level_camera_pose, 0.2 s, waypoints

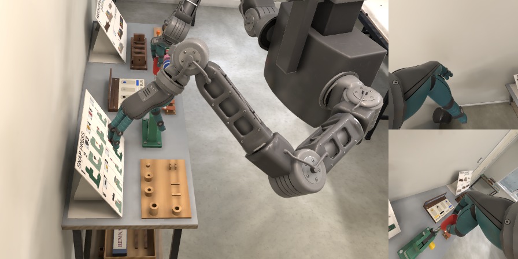R -35 951 1482, -1 100 0, -47 0 88, 12, tips 15 28 124, 15 66 125, 6 44 73, -10 40 64. L -49 677 754, 0 100 0, 90 0 43, 96, tips 15 12 123, 21 -106 124, 4 -106 125, -13 -107 122. Base. Camera 1319, 8 65 75, 99 -12 0
R491738621499600500453500588012t500500500i500500500m500500500r500500500 L488669438500600500590500543096t500500500i500500500m500500500r500500500 B500500500

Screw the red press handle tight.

R491738620500600500480500598000t501513497i501490498m500500497r500500497
